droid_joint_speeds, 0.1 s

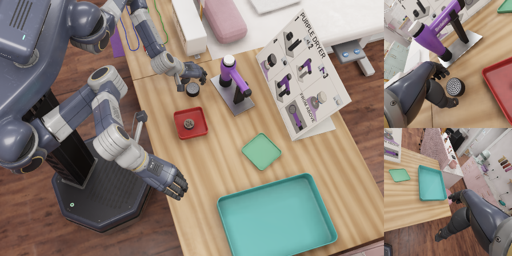R joints -60 94 54 106 -78 -97 -41, 473 -136 391, 0 0 -100, 100 0 0, 96, tips 15 -12 123, 21 106 124, 4 106 125, -13 107 122, -28 104 102. L joints 86 72 -123 117 18 -73 97, 380 361 51, -1 0 -100, -73 -69 1, 69, tips 15 -4 124, 22 -88 125, 4 -89 125, -12 -89 121, -27 -89 109. Torso joints 627. Base. Camera 643 -412 1450, -13 39 -91, 94 34 1

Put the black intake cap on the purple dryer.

[0.00, 0.00, 0.00, 0.00, 0.00, 0.00, 0.00, 0.00, 0.000, 0.000, 0.000, 0.000, 0.000, 0.000, 0.000, 0.000, 0.000, 0.000, 0.000, 0.000, 0.000, 0.000, 0.000, 0.00, -0.09, -0.08, -0.11, -0.10, 0.07, 0.02, 0.28, 0.000, 0.000, 0.000, 0.000, 0.000, 0.000, 0.000, 0.000, 0.000, 0.000, 0.000, 0.000, 0.000, 0.000, 0.000, 0.000, 0.000, 0.000, 0.00]
